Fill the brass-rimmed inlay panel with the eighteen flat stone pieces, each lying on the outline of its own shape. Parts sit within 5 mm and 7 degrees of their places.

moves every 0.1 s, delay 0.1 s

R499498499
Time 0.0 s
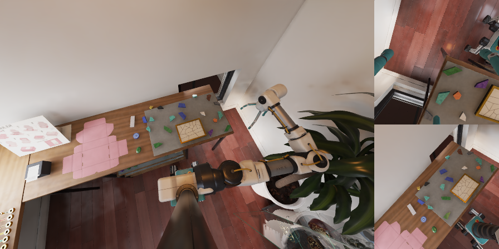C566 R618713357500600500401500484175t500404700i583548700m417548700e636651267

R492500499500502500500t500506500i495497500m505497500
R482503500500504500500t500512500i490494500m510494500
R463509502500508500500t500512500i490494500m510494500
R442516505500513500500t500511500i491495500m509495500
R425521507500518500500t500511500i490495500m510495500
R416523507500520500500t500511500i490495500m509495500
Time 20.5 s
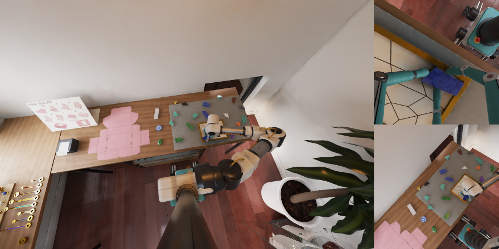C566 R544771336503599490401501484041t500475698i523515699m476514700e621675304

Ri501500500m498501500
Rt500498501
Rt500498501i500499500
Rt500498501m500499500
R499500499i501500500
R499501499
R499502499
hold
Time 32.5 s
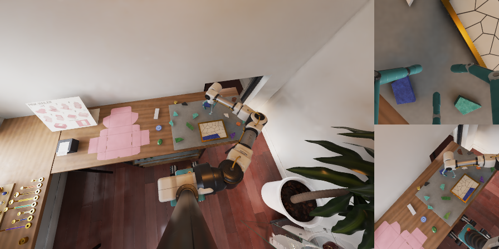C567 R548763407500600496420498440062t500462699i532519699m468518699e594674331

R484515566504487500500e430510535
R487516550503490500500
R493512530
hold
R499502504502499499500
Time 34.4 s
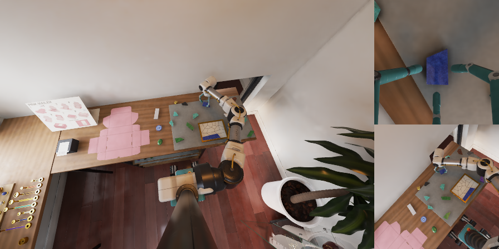C567 R544769427500600500428500430062t500462699i532519699m468518699e574678341

R500515498t500502500i498499500m501499500
Rt500504500i496498500m503498500
R499504499t500504501i497498501m503498501
hold
Rt500499500i501500500m500501500
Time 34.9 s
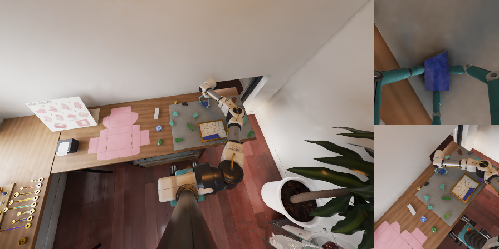C567 R544774427500600500428500430052t500468700i528516700m472516699e572680341

Rt500507498i491494497m508496498
Rt500515496i481489494m517490495
Rt500520495i475485492m524486493
R499497498m523487493
R499489498
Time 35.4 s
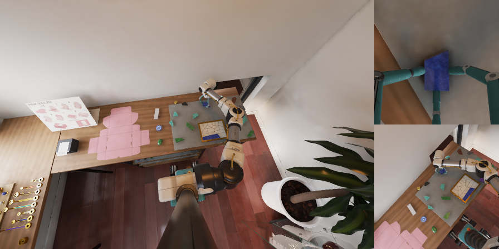C567 R544775427500600500428500430047t500470699i526516699m475514699e572680341

R500480496500501500500
R503472490500507500500
R507468480500517500500
R515469463500532500500e551487481
R521473448500547500500e563489471
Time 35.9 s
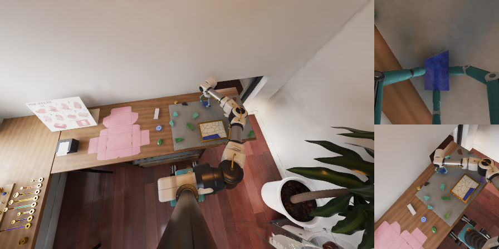C567 R546767424500600500422500438047t500470699i526516699m475514699e582676338

R526480436499557499500e567490463
R528485430499562499500
R528491429499564499500i477484492m522488493
R528494429499565499500
R528497429499565498500
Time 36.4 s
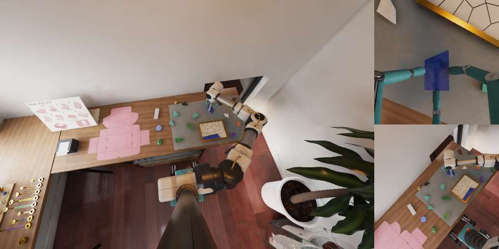C567 R555761400501600500400501507047t500470699i526516699m475514699e606673322

R528497429499565498500
R528498429499565498500e543489451
R529498429499565498500e541484449
R529499429500565498500
R528501429500565497500
